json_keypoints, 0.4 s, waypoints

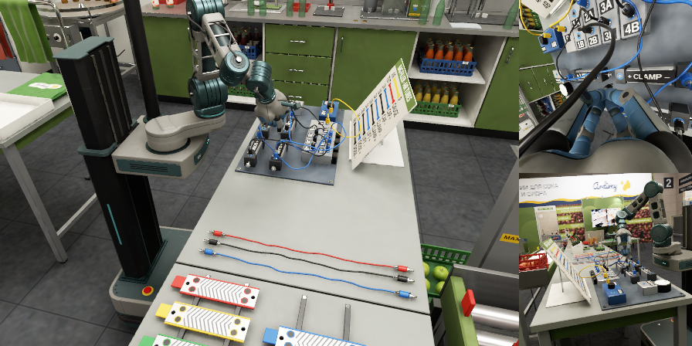R 440 90 984, 15 56 -82, -83 -37 -41, 0, tips 0 -9 160, 10 0 161, 0 9 159, -10 0 160. Base. Camera 572 -1043 1584, -14 80 -59, 99 17 -1
{"arm": {"points": [421.8, 22.6, 1082.1, 448.1, 93.2, 988.2, 431.5, 85.8, 980.0], "thumb": [0.0, -8.5, 160.4], "index": [9.8, 0.0, 160.6], "middle": [0.0, 9.4, 159.5], "ring": [-9.9, 0.0, 160.2]}, "base": [0.0, 0.0, 0.000]}

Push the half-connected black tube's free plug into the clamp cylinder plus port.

{"arm": {"thumb": [0.0, 13.6, 147.7], "index": [-19.3, 0.0, 141.9], "middle": [0.0, -17.4, 142.2], "ring": [19.1, 0.0, 142.4]}}
